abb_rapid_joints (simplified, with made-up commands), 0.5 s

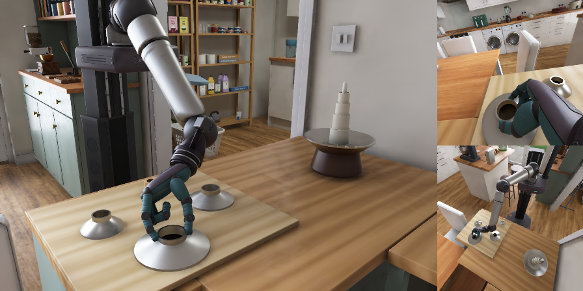R joints 35 92 23 49 68 -52 4, 667 -414 45, 61 -36 -70, -51 -86 0, 30, tips 15 15 125, 15 76 125, 7 43 71, -10 40 63, -21 39 57. Torso joints 863. Camera 1086 -808 393, -59 75 -31, 79 62 0
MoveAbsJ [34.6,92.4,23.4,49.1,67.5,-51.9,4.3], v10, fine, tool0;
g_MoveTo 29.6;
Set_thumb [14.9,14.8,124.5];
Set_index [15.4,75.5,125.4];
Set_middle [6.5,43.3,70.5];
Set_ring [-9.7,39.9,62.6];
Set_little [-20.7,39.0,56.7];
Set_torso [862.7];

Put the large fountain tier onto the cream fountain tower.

MoveAbsJ [33.7,84.7,23.9,60.2,66.2,-54.4,7.9], v100, fine, tool0;
g_MoveTo 14.6;
Set_thumb [16.7,38.2,119.6];
Set_index [18.1,53.7,120.4];
Set_middle [6.5,43.3,65.5];
Set_ring [-9.7,41.0,57.6];
Set_little [-20.7,39.7,52.9];
